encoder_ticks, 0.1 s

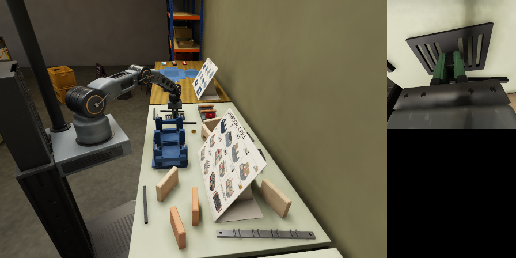R joints -25 77 47 0 56 -40, 612 262 28, 0 0 -100, 91 -42 0, 12. Torso joints 579. Base. Camera -24 -881 682, 49 71 -51, 83 -56 2
1760,2929,2582,2051,2680,1592,12,579,0,0,2048

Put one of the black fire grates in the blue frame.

1761,2922,2589,2053,2682,1591,0,579,0,0,2048
